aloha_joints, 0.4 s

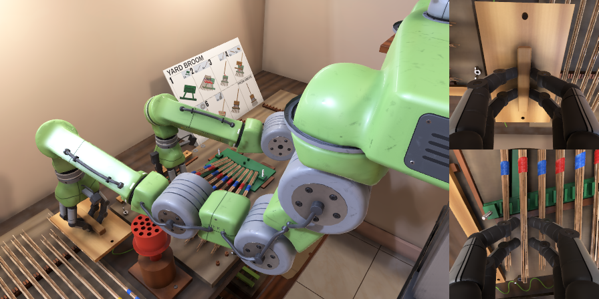R joints -29 33 34 39 49 -133 -90, 577 78 57, 1 0 -100, -98 19 -1, 10, tips 18 -13 146, 18 13 147, -18 14 147, -18 -14 147. L joints 14 25 51 34 125 141 21, 611 331 93, 0 0 -100, 0 100 0, 12, tips 19 13 146, 18 -15 146, -18 -14 146, -18 13 146. Torso joints 650. Base. Camera -34 554 748, 52 -61 -60, -77 -64 -2
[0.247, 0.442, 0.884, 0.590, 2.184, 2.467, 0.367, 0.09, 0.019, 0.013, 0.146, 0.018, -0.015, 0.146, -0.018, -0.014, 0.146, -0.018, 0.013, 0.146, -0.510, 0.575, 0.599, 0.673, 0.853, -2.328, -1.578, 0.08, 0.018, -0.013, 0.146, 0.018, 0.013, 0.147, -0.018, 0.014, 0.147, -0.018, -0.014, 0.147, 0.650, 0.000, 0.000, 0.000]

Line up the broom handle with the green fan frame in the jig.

[0.246, 0.442, 0.886, 0.590, 2.182, 2.468, 0.367, 0.00, 0.018, -0.007, 0.136, 0.017, 0.016, 0.129, -0.018, 0.017, 0.128, -0.018, -0.017, 0.129, -0.408, 0.275, 0.949, 0.751, 1.054, -2.595, -1.503, 0.25, 0.018, -0.025, 0.146, 0.018, 0.025, 0.147, -0.018, 0.025, 0.147, -0.018, -0.025, 0.147, 0.650, 0.000, 0.000, 0.000]
